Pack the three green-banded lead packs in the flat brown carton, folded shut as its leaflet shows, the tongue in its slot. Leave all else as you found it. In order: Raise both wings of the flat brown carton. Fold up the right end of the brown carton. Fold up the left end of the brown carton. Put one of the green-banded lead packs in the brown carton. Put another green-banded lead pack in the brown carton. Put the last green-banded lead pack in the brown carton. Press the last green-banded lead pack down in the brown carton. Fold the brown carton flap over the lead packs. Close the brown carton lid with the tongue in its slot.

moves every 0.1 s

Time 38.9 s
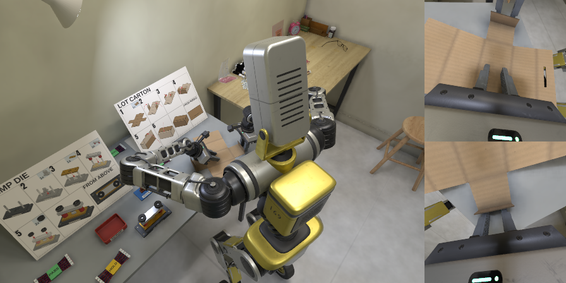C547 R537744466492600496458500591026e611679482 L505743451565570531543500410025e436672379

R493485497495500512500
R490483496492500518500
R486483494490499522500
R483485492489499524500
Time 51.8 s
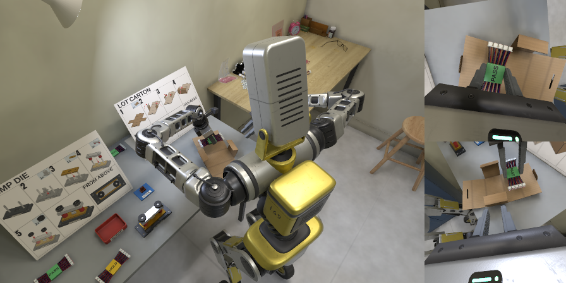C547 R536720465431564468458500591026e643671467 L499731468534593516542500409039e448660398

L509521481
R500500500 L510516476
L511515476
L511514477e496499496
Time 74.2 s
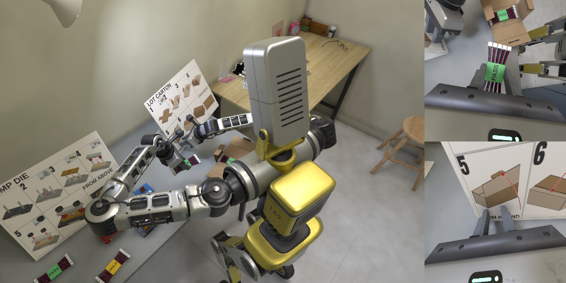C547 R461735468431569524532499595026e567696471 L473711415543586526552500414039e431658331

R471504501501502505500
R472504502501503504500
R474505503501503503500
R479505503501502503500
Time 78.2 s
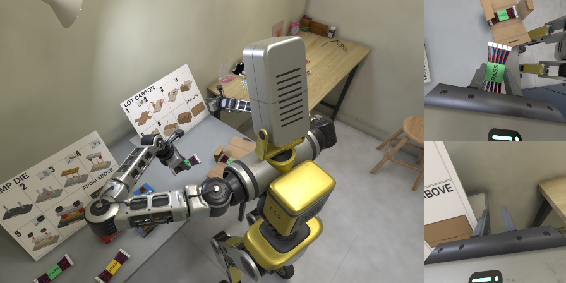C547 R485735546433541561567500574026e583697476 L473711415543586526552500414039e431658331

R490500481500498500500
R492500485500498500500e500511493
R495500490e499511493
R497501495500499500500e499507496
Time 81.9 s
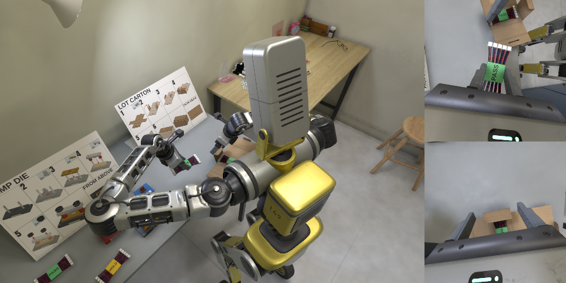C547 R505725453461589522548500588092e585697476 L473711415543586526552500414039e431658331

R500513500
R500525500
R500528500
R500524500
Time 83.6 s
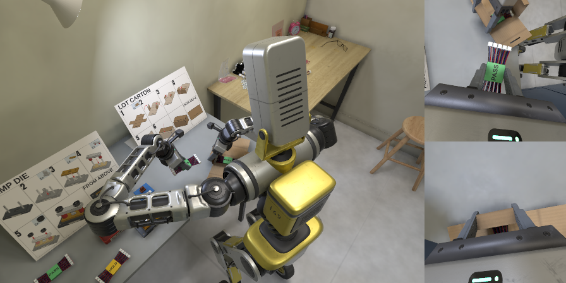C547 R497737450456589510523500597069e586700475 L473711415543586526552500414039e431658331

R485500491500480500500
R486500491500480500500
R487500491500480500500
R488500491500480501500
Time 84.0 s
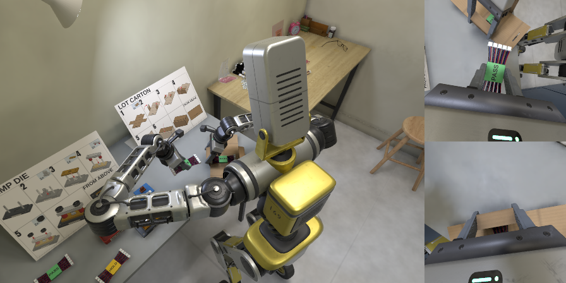C547 R492737447455589498496500600069e582697476 L473711415543586526552500414039e431658331

R490499491499480501500
R491499492499480500500
R492500492500481500500
R494500493500484500500
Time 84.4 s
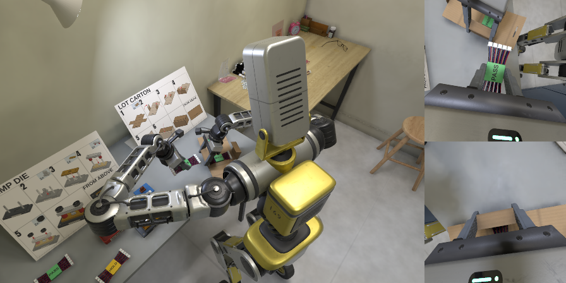C547 R488737442458589484464500593069e579695476 L473711415543586526552500414039e431658331

R496500496500490500500
R498500499500495500500
hold
hold
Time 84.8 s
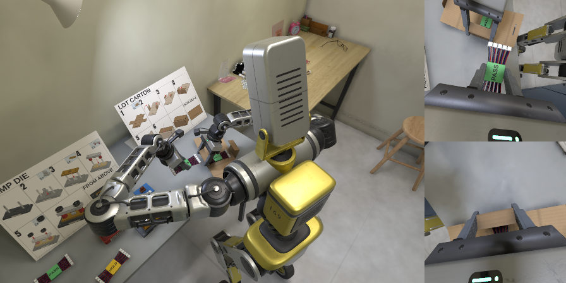C547 R487736442459589480458500591069e577695476 L473711415543586526552500414039e431658331

R500500500500500500519
hold
hold
hold
R500497500
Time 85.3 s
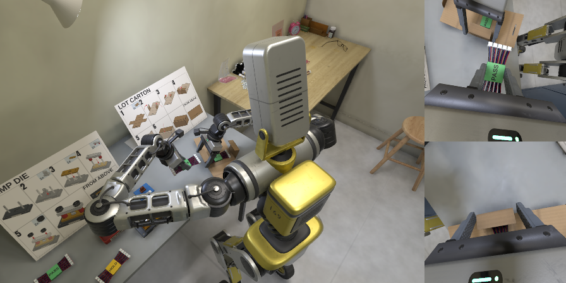C547 R487736442459589480458500591088e577695476 L473711415543586526552500414039e431658331

R502482500
R505468502500500501500
R519469508498500504500
R534480515496500507500
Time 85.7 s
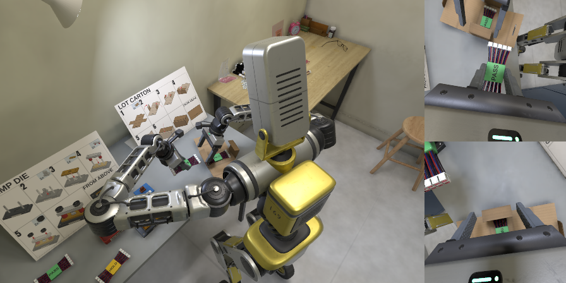C547 R490726443457588480458500591088e581691479 L473711415543586526552500414039e431658331

R547489522495500510500
R554493525495500512500 L504501502
R557495525494500512500 L521506509500502501500
R557495525494500512500 L539512517500503501500e495495539
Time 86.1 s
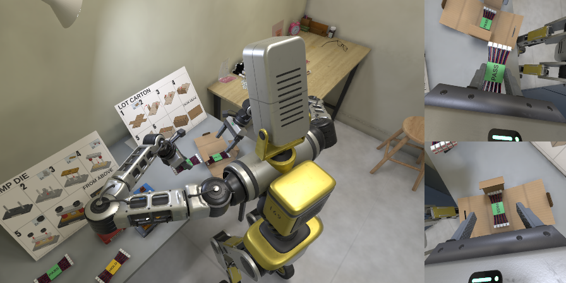C547 R513722453443578473458500591088e615689477 L477712417543587526551500414039e430658335

R556496526494500512500 L549516522500503500500e496495551
R552496524495500511500 L550516522500503500500e500499556
R537496518497500508500 L550516522500503500500e505502559
R521498510498499505500 L549515522501503500500e510502558
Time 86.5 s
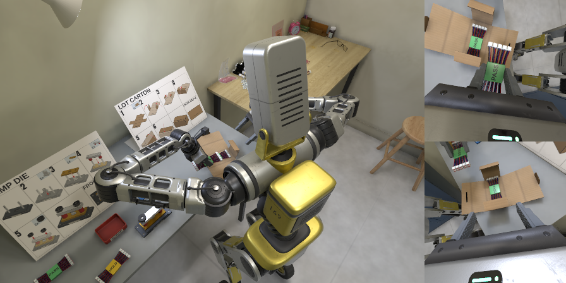C547 R534720463431566468458500591088e642678467 L498719426544587523546500411039e430657359

R509499504 L543513520501503499500e513503551
R503500501 L536511516500503499500
L524507511
L514504507
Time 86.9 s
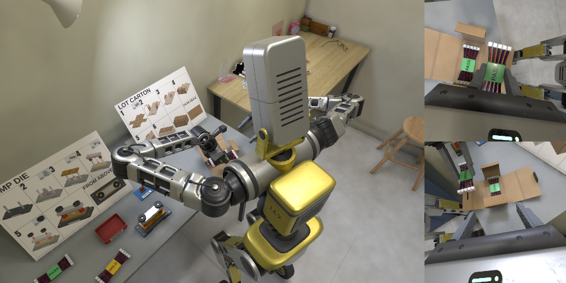C547 R536720465431564467457500590088e644676465 L514723434545587521543499410039e435659377

L506502503501500500500
hold
hold
hold
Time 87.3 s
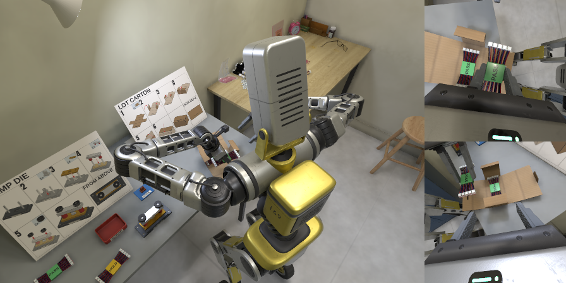C547 R536720464431564467457500590088e644676465 L515724434545587522543500410039e435659379

L500515501
L499529504
L496529512
L492520519
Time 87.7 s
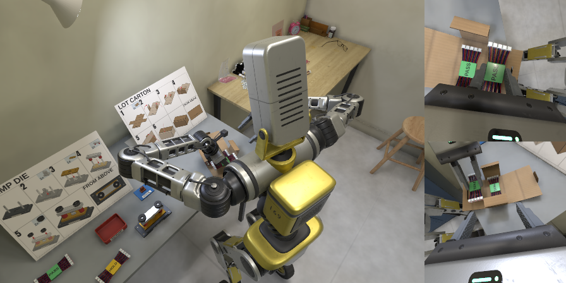C547 R536720464431564467457500590088e644676465 L514734438545587522543500410039e436665381

L489514523
L488511525
L489509524
L491508521
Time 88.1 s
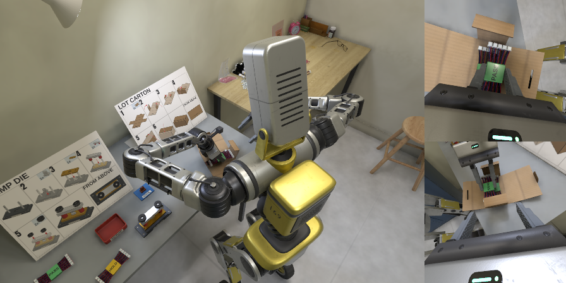C547 R536720465431564467457500590088e643676465 L509739448545587521543500410039e439669384

L494507514
L496506508e503500505
Le501499502
L499501501
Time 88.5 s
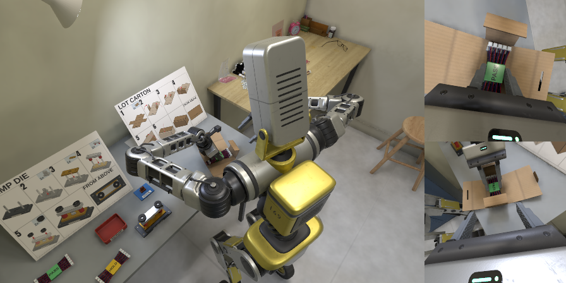C547 R536720465431564467457500590088e644676465 L508741451545587522543500410039e440670386

hold
L500500500
L500500500500500500525
hold
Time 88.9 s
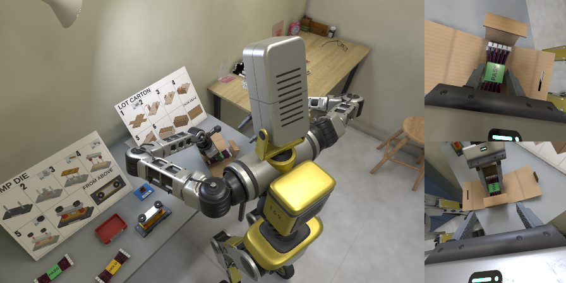C547 R536720464431564467457500590088e644676465 L508741451545587522543500410062e440670386

hold
hold
L500496500
L499480500500499500500
L496464498500497500500
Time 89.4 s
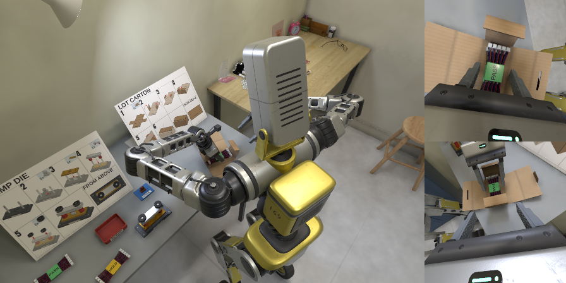C547 R536720465431564467457500590088e644676465 L508737451545587522543500410064e439668386

L486464493500492500500
L475474487500485500500
L462486480500477499500e481485456
L454494475500471499500e481489446
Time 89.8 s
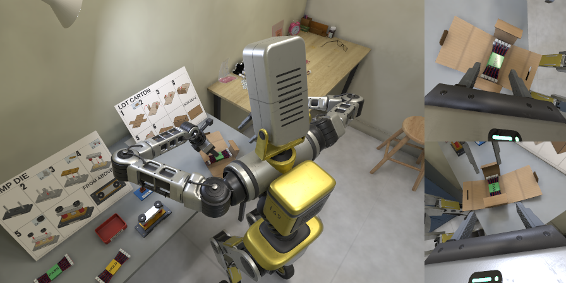C547 R536720465431564467457500590088e644676465 L497726446539586532562500422064e433660373

R500500500 L449499472500468499500e485495441
L447500471500468499500e490499439
L447500471501467499500
L448501470501467500500
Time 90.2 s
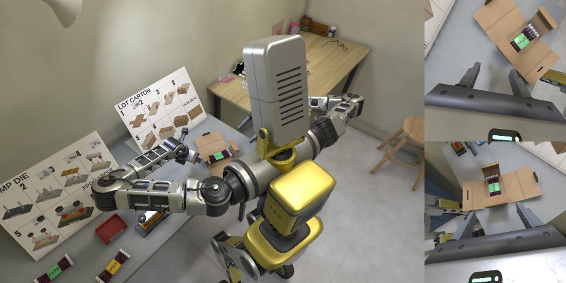C547 R536720465431564467457500590088e643676465 L475725433521585548592500460064e429659346

L448501468500467500500
L447500467500467500500
L448500466501467500500
L448500466501468501500
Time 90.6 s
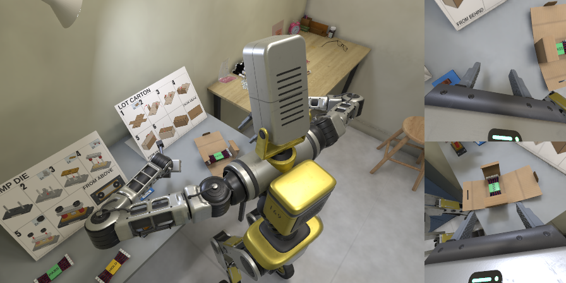C547 R536720465431564467457500590088e643676465 L455725420499585553600500502064e433662322

L449500464500468501500
L450500463500467500500
L451500461500467500500e518504469
L451500460501467501500e518505473
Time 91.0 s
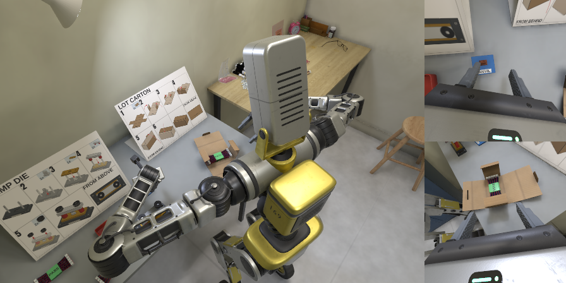C547 R536720465431564467457500590088e643676465 L431725402471584546584500554064e441663306

L452500459501467501500e517504478
L454500457500467501500e514502483
L455500456500467501500e511502487
L456500455500468501500e509502490
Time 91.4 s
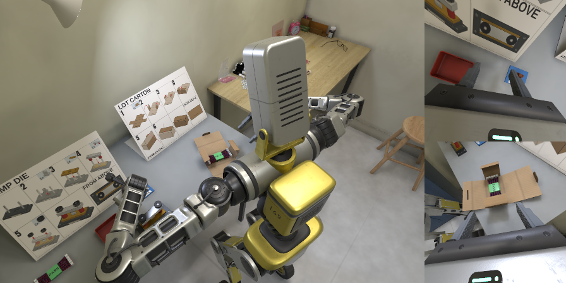C547 R536720465431564467457500590088e644676465 L411725383452583527548499588064e448664298

L457500454499468501500e506502493
L459499453500467501500e504502496
L460499452500467502500e502501498
L461500451499467502500e498500502
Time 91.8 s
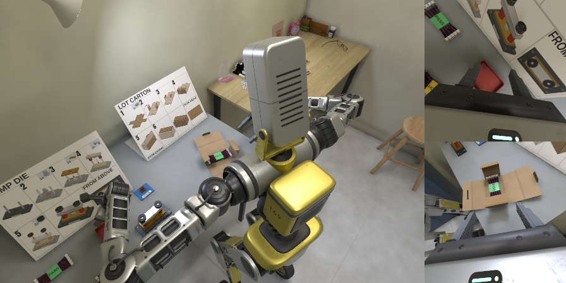C547 R536720465431564467457500590088e644676465 L393725362443582501501499600064e450665296

L462500451499467501500e495500506
L463500451499468501500
L463499451499468501500
L465500452499468501500
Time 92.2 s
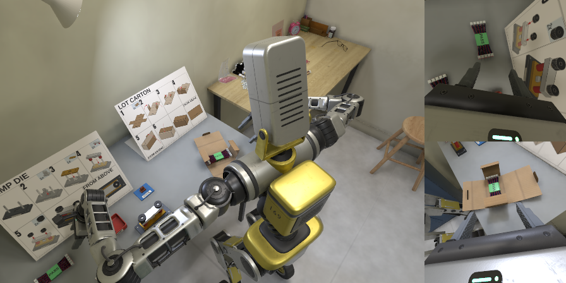C547 R536720465431564467457500590088e644676465 L377725340449582473453500588064e447665299

L470499458500471501500
L475499465500476501500
L483500476499484501500
L490500487499492500500
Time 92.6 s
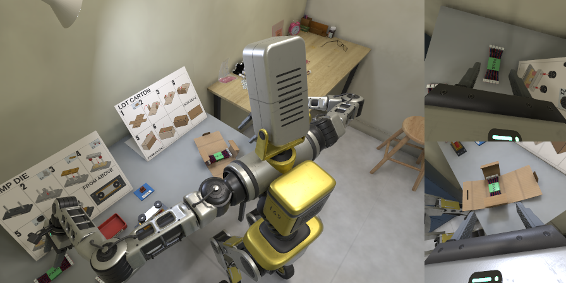C547 R536720465431564467457500590088e644676465 L366725325461581456425500566064e442663305

L496500494499497500500
hold
hold
hold
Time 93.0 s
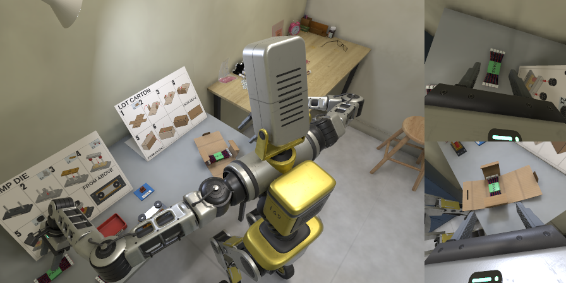C547 R536720465431564467457500590088e644676465 L365725323463581454423500564064e442663306

L494517495
L488533489500501500500
L488536489
L492530492501501500500
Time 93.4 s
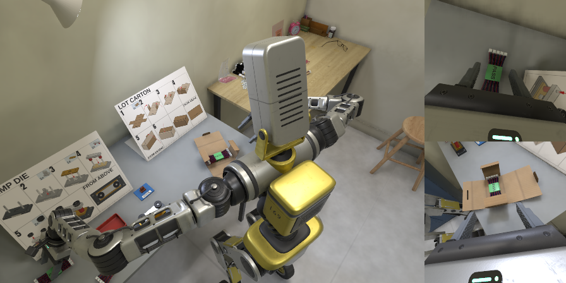C547 R536720465431564467457500590088e644676465 L361737319462581455424501564064e439664310

L496524496
L498518498
L499510500
hold
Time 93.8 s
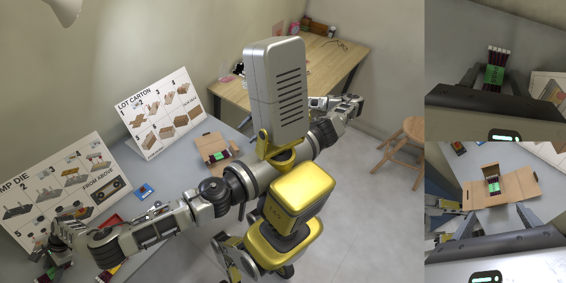C547 R536720465431564467457500590088e644676465 L360744318462581455424500565064e437665313

hold
hold
L500500500500500500463
hold
hold
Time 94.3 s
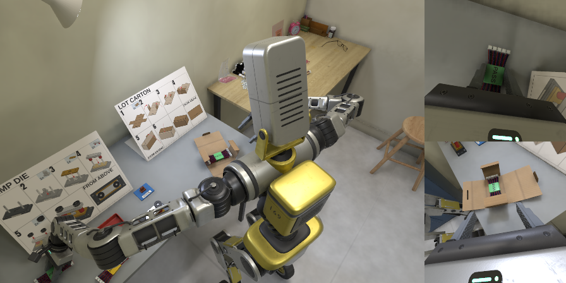C547 R536720465431564467457500590088e644676465 L360744318462581455424500565039e437665313

hold
L501492501500501500500
L502477504500502500500
L507469511500507500500
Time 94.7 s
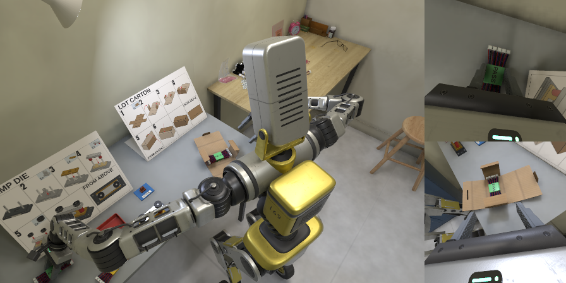C547 R536720465431564467457500590088e644676465 L360741319462581456424500566039e438664311

L514471522500513500500
L521476534500521500500
L528481545500527500500e517504478
L533485551500531500500e516505481
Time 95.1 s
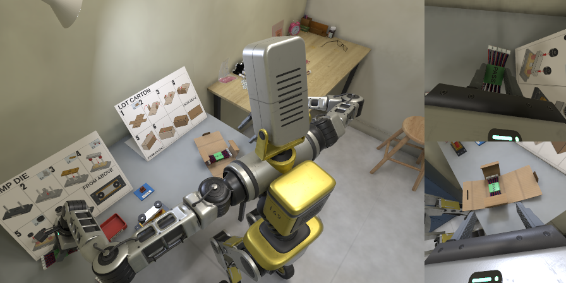C547 R536720465431564467457500590088e644676465 L369728333450581469447500585039e445664301

L535488554500532500500e512504486
L536490554500533500500e509501490
L538492553500533500500e507502493
L539492552500533499500e504501496
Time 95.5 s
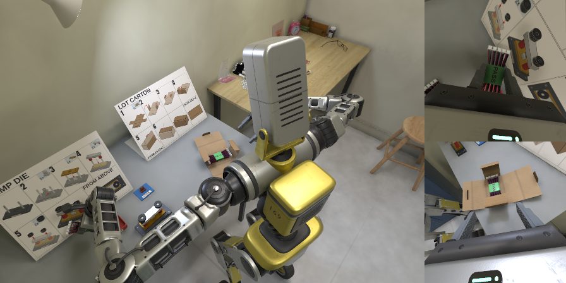C547 R536720465431564467457500590088e644676465 L384723356441580496493500600039e450665296

L541493551500533499500e502500498
L542494549500533499500e501500498
L544495547501532500500
L545495546501532500500
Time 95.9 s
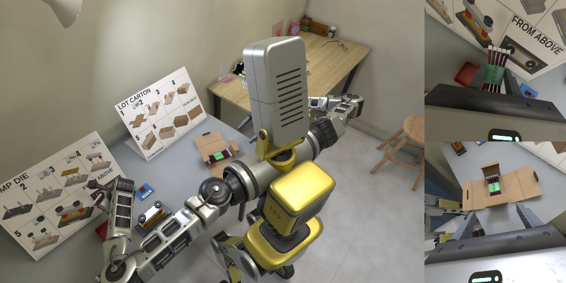C547 R536720465431564467457500590088e644676465 L402720378446581524540500591039e450665295

L547495544500533499500
L549496542500533499500
L550497540500533499500
L551498537500533500500
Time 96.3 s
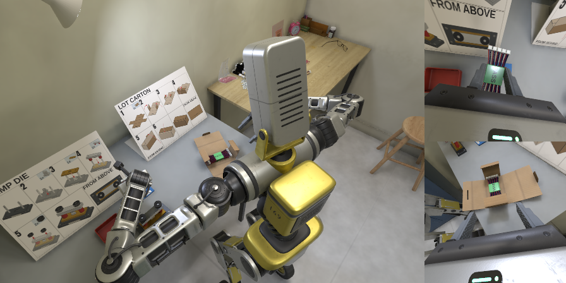C547 R536720465431564467457500590088e644676465 L420718394461581544575500566039e446664299

L553498535500532500500
L555499533500532499500
L556500530500533499500
L557500528501533500500
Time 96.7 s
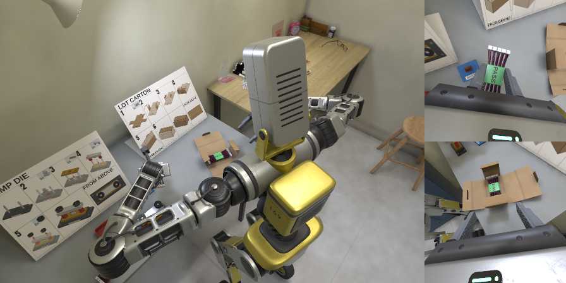C547 R536720465431564467457500590088e644676465 L446718411490581557599501517039e440663309

Re500500500 L558501526501532500500e482496536
L560502524500532499500e482494543
L560502522500532500500e483494548
L561504520500532500500e486496554
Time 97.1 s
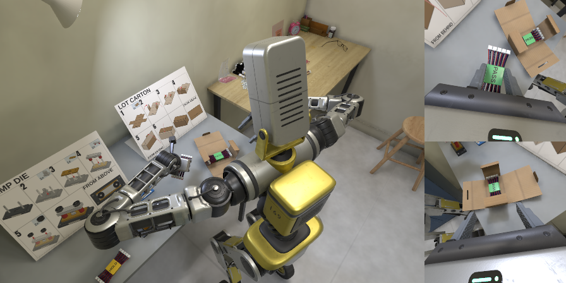C547 R536720465431564467457500590088e644676465 L472719422518581556595501469039e432661327

L561504519500533499500e490496559
L561505518500533499500e496497565
L561506517500532500500
L557507515500530500500
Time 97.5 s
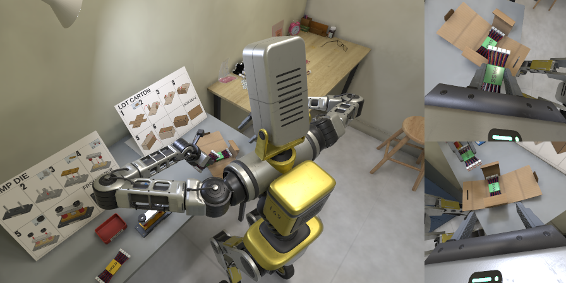C547 R536720465431564467457500590088e644676465 L499721430542581540569500428039e429660355

L550507512500526500500
L537506508500519499500
L523504505500512499500
L511502503500506500500
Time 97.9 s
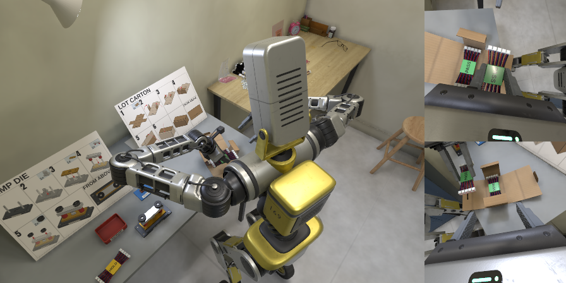C547 R536720465431564467457500590088e644676465 L515724434553581526544500410039e433662374

hold
hold
hold
L500500500
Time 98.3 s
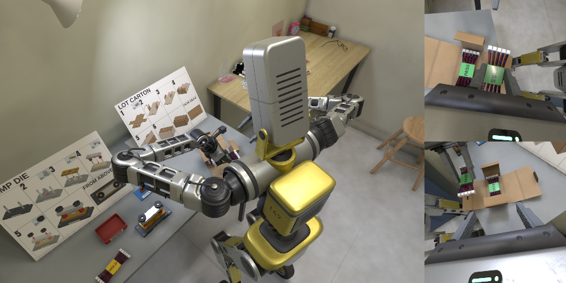C547 R536720465431564467457500590088e644676465 L516724434553581525542500409039e434663375

L500503500
L500516502500499500500e501505503
L500528505500498500500e503513506
L496527512500498500500e504515507
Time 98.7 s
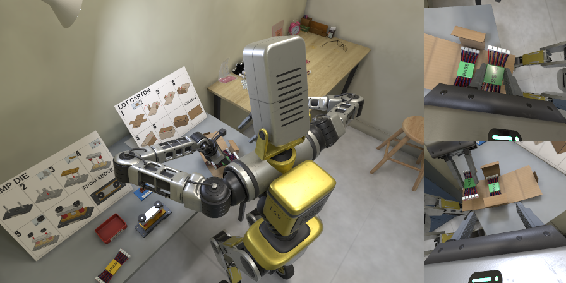C547 R536720465431564467457500590088e644676465 L516728435553581525543500410039e434665377

L492520519e504510508
L489512524
L489506526
L489503524
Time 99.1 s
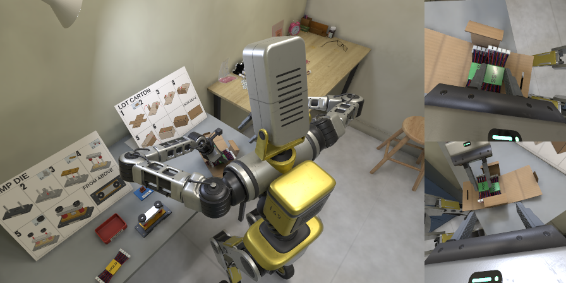C547 R536720465431564467457500590088e644676465 L512736445552581526544500410039e437669380

L490503520
L493504514
L496506508
L499504504
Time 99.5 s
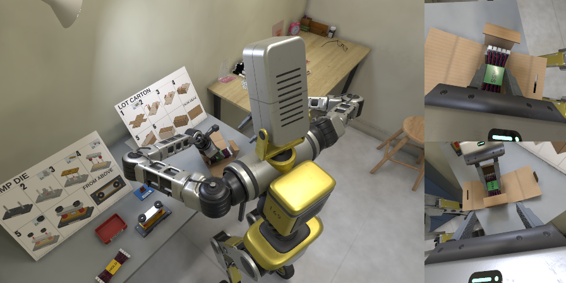C547 R536720465431564467457500590088e644676465 L509738451552581526544500410039e438671383

hold
hold
hold
R500500500500500500460 L500501500500500500515
R500500500500500500460
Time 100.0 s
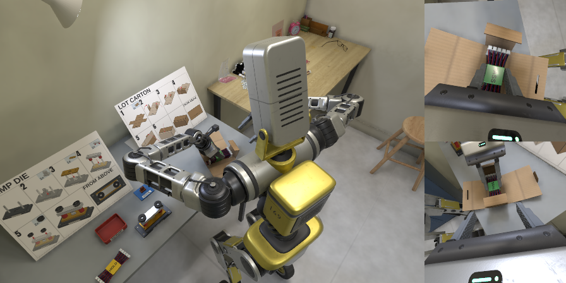C547 R536720465431564467457500590079e644676465 L509738452552581526544500410041e438672383

R500500500500500500460
R500500500500500500487
hold
hold
